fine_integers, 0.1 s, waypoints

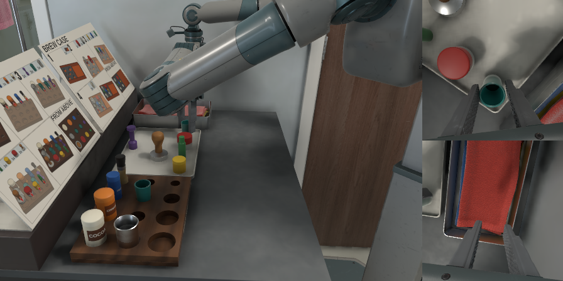R 733 103 143, 0 0 -100, 75 -66 0, 39. L 600 235 45, -1 0 -100, 100 7 -1, 46. Base. Camera -319 894 571, 68 -57 -46, -64 -77 1
73269,10339,14308,-28556,-12993,-13,3853,60005,23538,4496,-21412,-22899,36,4575,0,0,0

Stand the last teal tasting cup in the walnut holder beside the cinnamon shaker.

73260,10331,14305,-28556,-12992,-14,3853,60002,23478,4543,-21433,-22921,5,4582,-8,2,4
